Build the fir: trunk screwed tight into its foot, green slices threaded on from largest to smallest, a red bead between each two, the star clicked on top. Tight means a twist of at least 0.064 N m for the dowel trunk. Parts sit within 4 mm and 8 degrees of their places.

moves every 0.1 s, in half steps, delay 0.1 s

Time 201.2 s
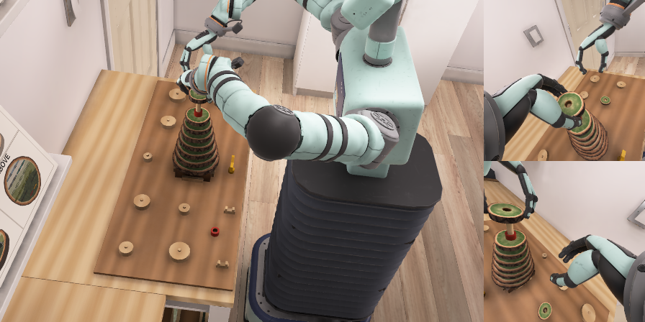C545 R492707538509591460402500478032t512517604i520562605m506562606e553670623 L494699503522592532581501442051t513492605i518429606m503429606e529639408

L503528500
L503530500
L503530497
L504524498
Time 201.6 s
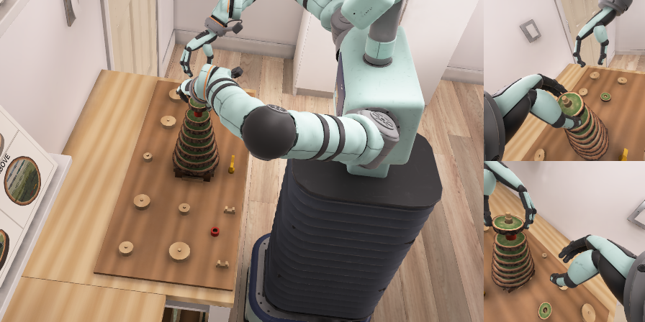C545 R492707539509591460402500478032t512517604i520562605m506562606e553670623 L494706503522592532581501442051t513492605i518429606m503429606e527640410

L503516500
L503508500
hold
hold
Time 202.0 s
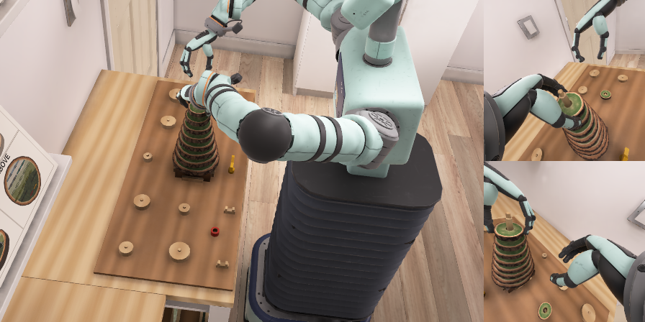C545 R492707538509591460402500478032t512517604i520562605m506562606e553670623 L494710503522592532581501442051t513492605i518429606m503429606e525643410

Li500502500
L501494496t500499500i500501500m500501500
L494490488t500501500i500499500m500499500
L489488476t500502500i500499500m500498500
L481490454t500502500i500498500m500497500
